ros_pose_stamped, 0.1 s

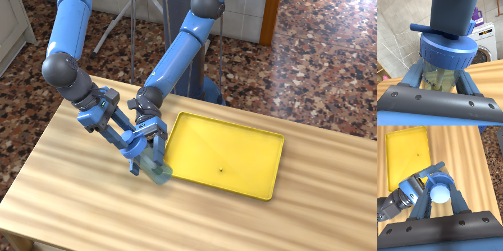R 659 145 203, 0 57 -82, 100 7 4, 40. L 676 202 130, 93 37 5, 33 -77 -55, 63. Camera 1197 513 1097, -56 -21 -80, -35 94 0
right_pose: {position: {x: 0.6595, y: 0.1449, z: 0.2027}, orientation: {x: -0.647, y: -0.701, z: -0.219, w: 0.205}}
right_gripper: {position: 0.0404}
left_pose: {position: {x: 0.6756, y: 0.2020, z: 0.1303}, orientation: {x: -0.684, y: 0.070, z: -0.645, w: 0.333}}
left_gripper: {position: 0.0633}

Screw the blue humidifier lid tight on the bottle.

right_pose: {position: {x: 0.6602, y: 0.1441, z: 0.2013}, orientation: {x: -0.782, y: -0.545, z: -0.174, w: 0.246}}
right_gripper: {position: 0.0014}
left_pose: {position: {x: 0.6749, y: 0.2024, z: 0.1308}, orientation: {x: -0.686, y: 0.066, z: -0.645, w: 0.331}}
left_gripper: {position: 0.0533}
